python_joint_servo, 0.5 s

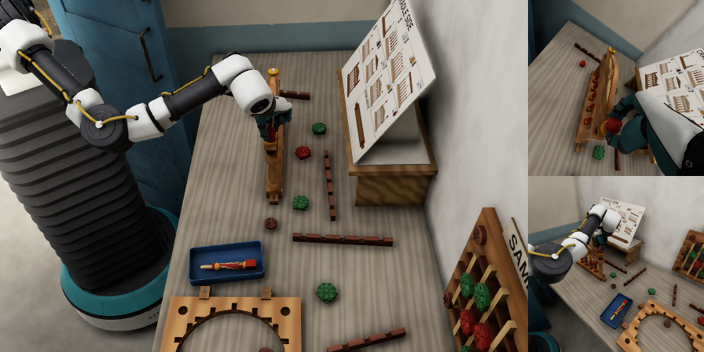R joints 22 59 81 81 -80 -43, 463 -522 243, -1 -1 -100, 81 59 -1, 25, tips 15 26 124, 24 66 125, 6 66 126, -10 40 64, -21 39 58. Torso joints 448. Base. Camera 42 -1302 1024, 31 61 -73, 86 -51 -6
arm.servo_j([0.383, 1.034, 1.408, 1.419, -1.400, -0.751])
arm.gripper.move(0.025)
arm.move_thumb(0.015, 0.026, 0.124)
arm.move_index(0.024, 0.066, 0.125)
arm.move_middle(0.006, 0.066, 0.126)
arm.move_ring(-0.010, 0.040, 0.064)
arm.move_little(-0.021, 0.039, 0.058)
torso.move(0.448)
base.move(0.000, 0.000, 0.000)

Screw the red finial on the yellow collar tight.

arm.servo_j([0.048, 1.135, 1.765, 0.925, -1.095, 0.367])
arm.gripper.move(0.010)
arm.move_thumb(0.016, 0.034, 0.122)
arm.move_index(0.023, 0.060, 0.124)
arm.move_middle(0.006, 0.058, 0.123)
arm.move_ring(-0.010, 0.040, 0.059)
arm.move_little(-0.020, 0.040, 0.054)
